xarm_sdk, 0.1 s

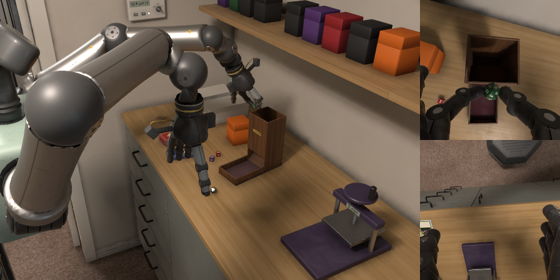R 398 -264 1214, 0 0 -100, 0 100 0, 126, tips 0 -75 145, 23 74 147, 0 74 147, -23 74 147. L 795 108 1141, 49 -2 -87, 13 -99 10, 17, tips 0 20 145, 23 -82 143, 0 -15 147, -23 -91 138. Camera 112 -949 1724, 38 78 -50, 90 -44 0
right.set_servo_cartesian([397.9, -263.9, 1214.3, -180.0, -0.1, 179.9])
right.set_gripper_position(850)
right.move_thumb(0.0, -75.3, 145.1)
right.move_index(23.0, 73.7, 146.7)
right.move_middle(0.0, 73.7, 146.7)
right.move_ring(-23.0, 73.7, 146.7)
left.set_servo_cartesian([794.9, 107.6, 1141.3, 173.7, -28.7, 10.6])
left.set_gripper_position(117)
left.move_thumb(0.0, 20.0, 144.6)
left.move_index(23.0, -82.1, 143.0)
left.move_middle(0.0, -15.0, 146.5)
left.move_ring(-23.0, -91.4, 138.4)

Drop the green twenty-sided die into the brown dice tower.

right.set_servo_cartesian([398.5, -263.6, 1214.1, -179.9, -0.1, 179.9])
right.move_index(23.0, 73.6, 146.8)
left.set_servo_cartesian([815.5, 106.4, 1136.4, 175.7, -31.0, 1.7])
left.set_gripper_position(19)
left.move_thumb(0.0, 15.3, 143.5)
left.move_index(23.0, -81.8, 143.2)
left.move_middle(0.0, -7.5, 143.1)
left.move_ring(-23.0, -92.1, 137.9)
